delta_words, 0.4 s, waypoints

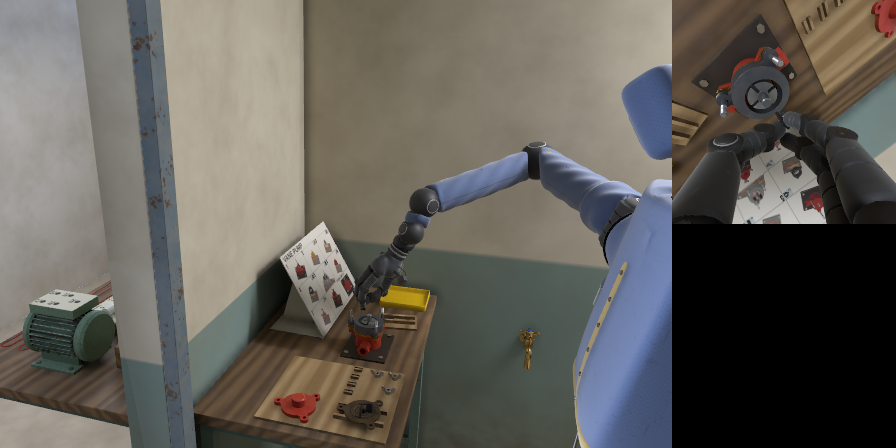R 97 721 1504, -51 86 4, -74 -41 -53, 0, tips 0 -9 176, 15 8 178, -15 6 177. Base. Camera 882, 0 30 95, 100 -1 0

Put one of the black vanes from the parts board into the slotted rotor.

R left 1 down 10 away 1 tipaway 0t500503499i500496498m500499500 B500500500
